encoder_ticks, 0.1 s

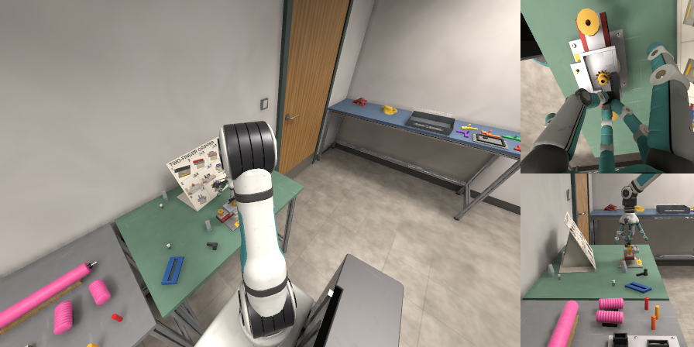R joints 38 19 108 1 52 33, 456 -309 133, 1 1 -100, 31 -95 0, 8, tips 0 -11 146, 90 -29 145, 7 10 146, -8 10 146, -94 -31 144. Torso joints 673. Base. Camera -7 116 771, 47 -62 -63, -80 -60 0
2486,2270,3275,2061,2644,2419,8,0,-11,146,90,-29,145,7,10,146,-8,10,146,-94,-31,144,673,0,0,2048

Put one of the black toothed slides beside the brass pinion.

2488,2268,3284,2067,2630,2397,0,-1,4,137,89,-29,145,-3,1,138,3,-4,136,-99,-33,140,673,0,0,2048
